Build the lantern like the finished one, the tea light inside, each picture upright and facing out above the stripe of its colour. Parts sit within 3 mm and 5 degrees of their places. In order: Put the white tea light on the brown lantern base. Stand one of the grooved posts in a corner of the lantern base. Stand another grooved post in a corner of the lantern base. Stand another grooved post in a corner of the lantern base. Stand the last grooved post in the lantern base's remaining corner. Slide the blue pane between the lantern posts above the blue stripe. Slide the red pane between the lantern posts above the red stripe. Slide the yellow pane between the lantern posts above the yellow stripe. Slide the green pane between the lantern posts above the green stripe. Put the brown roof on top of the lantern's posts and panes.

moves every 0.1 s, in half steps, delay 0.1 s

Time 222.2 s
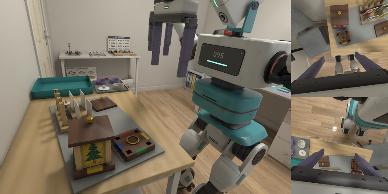C523 R515528446500600500546500411128e529471519 L517529369500600500454500589128e581475332

hold
R500496500 L500496500
R500484500e500484500 L500484500e500484500
R500470500e500468500 L500470500e500468500
R500458500e500460500 L500458500e500460500
R500450500e502458498 L500450500e500458502
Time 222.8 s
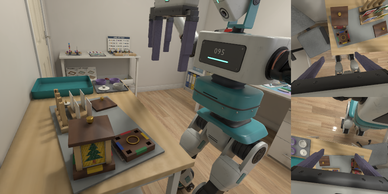C523 R515523446500600500546500411128e529468519 L517524369500600500454500589128e581471332

R500452500e502458498 L500452502e499458504
R500458500e500460500 L500458500e500460502
R500462500e500460500 L500462500e500460500
R500464500e500460500 L500464500e500460498
R500462500e500460500 L500462500e500460498
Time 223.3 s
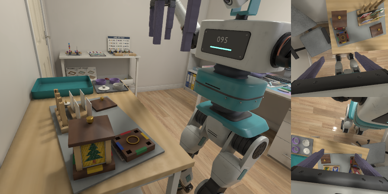C523 R515510446500600500546500411128e529456519 L517511369500600500454500589128e581460333

R500460500e500460500 L500460498e500460498
R500460500e500460500 L500458500e500460500
R500460500e500460500 L500460500e500460500
R500468500e498462502 L500470500e500462498
R500482500e498472502 L500482500e501472496
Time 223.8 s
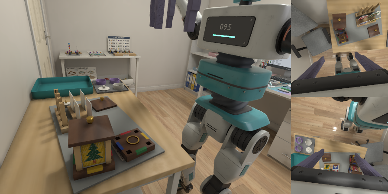C523 R515500446500600500546500411128e529445519 L517501369500600500454500589128e581448333

hold
R500500500 L500500500
hold
hold
hold
B501500507
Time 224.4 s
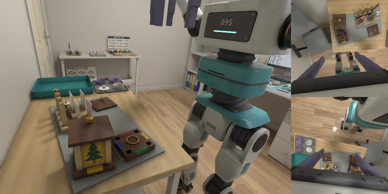C523 R515498446500600500546500411128e529441519 L517499369500600500454500589128e581445332

B504500520
B508500535
R499500496 B511500548
L499502496 B513501558
B514501565
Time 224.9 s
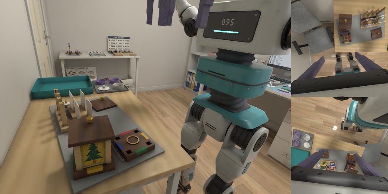C523 R512498436500600500554500416128e518441510 L521498359500600500445500584128e589445329

L503500499 B515501569
R501500498 B515501569
B514501566
B512501560
B510501550
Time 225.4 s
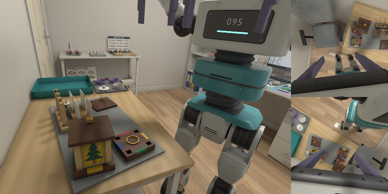C523 R507498405500600500574500433128e494441479 L537499334500600500426500567128e610445322

R501498503 B508500537
L499498502 B505500524
R498500503
L498500503
hold
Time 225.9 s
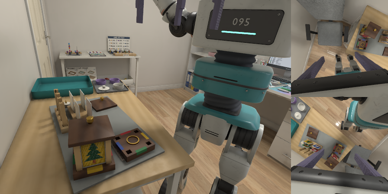C523 R508498391500600500582500443128e486441462 L546499324500600500418500557128e620445322

hold
L501500498
hold
hold
hold
